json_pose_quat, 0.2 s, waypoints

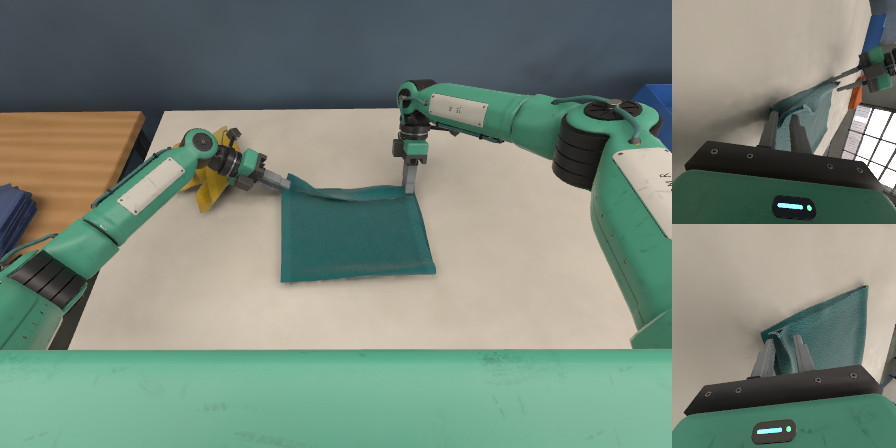R 643 -181 32, -48 1 -87, -87 1 48, 28. L 641 133 35, 0 -80 -60, -18 -59 78, 18. Base. Head 0 57. Camera 126 0 666, 54 0 -84, 0 -100 0
{"right": {"position": [0.643, -0.181, 0.032], "rotation": [0.175, 0.682, -0.687, -0.179], "gripper": 0.028}, "left": {"position": [0.641, 0.133, 0.035], "rotation": [0.443, 0.892, -0.080, 0.042], "gripper": 0.018}, "base": [0.000, 0.000, 0.000], "head": [-0.002, 1.000]}

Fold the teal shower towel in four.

{"right": {"position": [0.646, -0.180, 0.035]}, "left": {"position": [0.641, 0.135, 0.037]}}
